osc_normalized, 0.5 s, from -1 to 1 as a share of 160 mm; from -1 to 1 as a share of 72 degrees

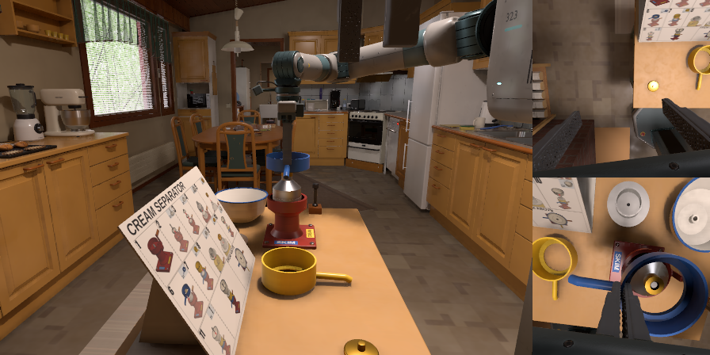R 559 -299 260, 0 0 -100, -15 -99 0, 4. L 554 320 494, 0 0 -100, 0 -100 0, 128. Base. Camera 674 667 449, -6 -97 -24, -100 6 -1

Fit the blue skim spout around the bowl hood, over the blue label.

[-0.001, 0.001, -0.373, 0.004, 0.000, 0.002, 1.00, 0.000, 0.000, 0.000, 0.000, 0.000, 0.000, -1.00, 0.000, 0.000, 0.000]
